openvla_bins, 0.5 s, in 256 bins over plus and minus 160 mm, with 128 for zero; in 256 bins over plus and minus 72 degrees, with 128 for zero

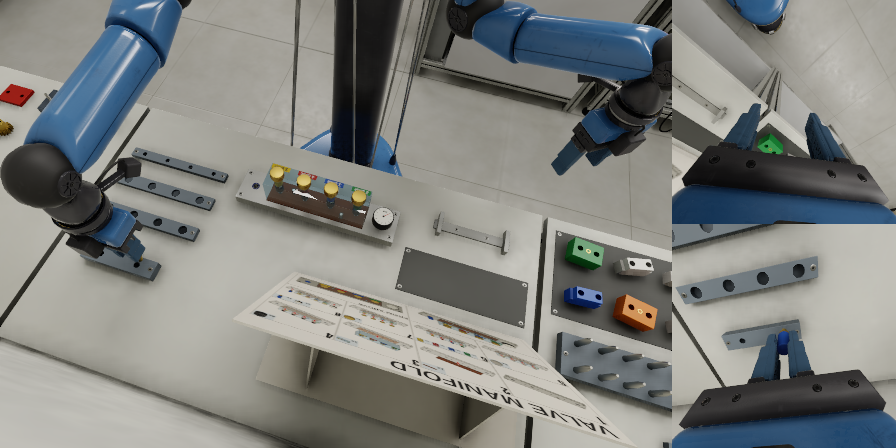R -347 43 648, -3 44 90, 95 28 -10, 16. L 442 -115 705, -3 44 90, 95 -25 16, 64. Base. Camera 1534, 3 -44 -90

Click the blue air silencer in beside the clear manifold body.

194 76 149 128 128 128 1 128 128 128 128 128 128 173 128 128 128
